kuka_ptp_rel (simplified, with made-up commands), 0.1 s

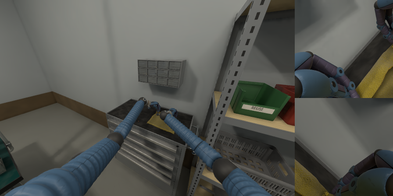R joints 57 4 -60 64 -22 -77 75, 987 23 942, 50 -27 -82, 76 -30 57, 0, tips 12 30 144, 17 45 143, 5 46 143, -10 41 138. L joints 55 13 -17 49 69 -61 -44, 1027 193 944, 17 -39 -90, -70 60 -39, 0, tips 11 -38 143, 22 -33 138, 5 -50 146, -11 -42 137. Torso joints 462. Head 17 24. Camera 89 30 1544, 87 27 -42, 30 -95 0

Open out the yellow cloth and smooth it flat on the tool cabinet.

R: GRIP(0.0)
R: SET_thumb({thumb_x -0.6, thumb_y -9.7, thumb_z 2.2})
R: SET_index({index_x 1.1, index_y 7.6, index_z 2.6})
R: SET_middle({middle_x 0.4, middle_y 6.0, middle_z 1.5})
R: SET_ring({ring_x 0.0, ring_y 4.5, ring_z 0.0})
L: SET_thumb({thumb_x -0.9, thumb_y 10.4, thumb_z 2.6})
L: SET_index({index_x 2.0, index_y -7.2, index_z 2.7})
L: SET_middle({middle_x 0.3, middle_y -7.1, middle_z 2.1})
L: SET_ring({ring_x 0.0, ring_y -5.3, ring_z 0.5})
